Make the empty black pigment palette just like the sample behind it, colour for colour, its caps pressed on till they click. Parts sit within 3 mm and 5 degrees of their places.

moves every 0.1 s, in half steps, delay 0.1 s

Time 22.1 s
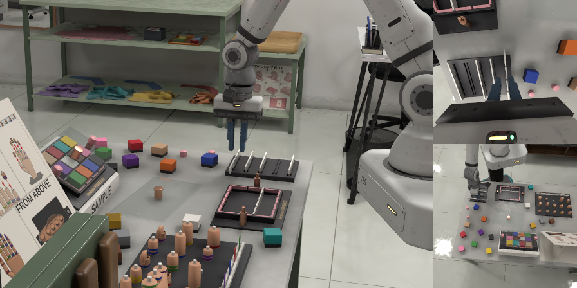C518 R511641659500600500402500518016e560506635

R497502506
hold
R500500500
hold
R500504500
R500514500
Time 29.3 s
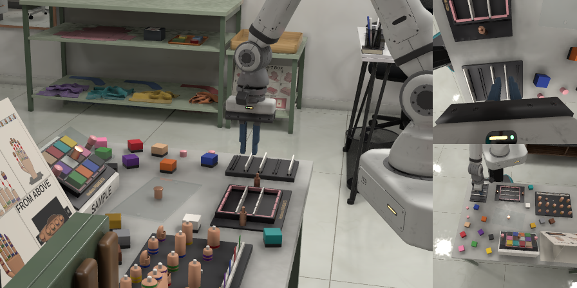C518 R519641654499600500402500519016e564503632

R503506526
hold
hold
hold
R500508500
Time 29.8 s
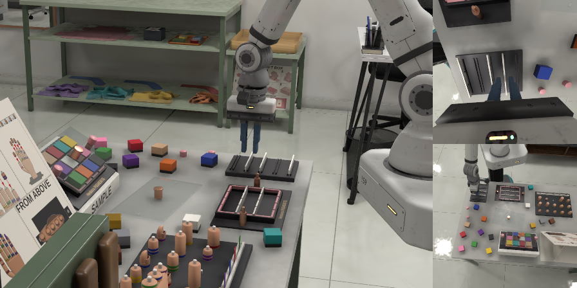C518 R519642659500600500402500518016e563505636

R500518500
R500526500
R500526500500500500497
R502520500
R500514500
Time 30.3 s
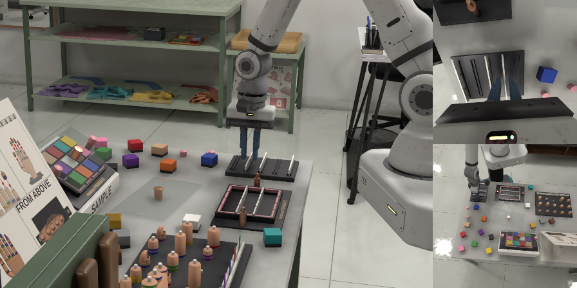C518 R519647659500600500402500518016e560507638

hold
hold
hold
R500500500500500500487
hold
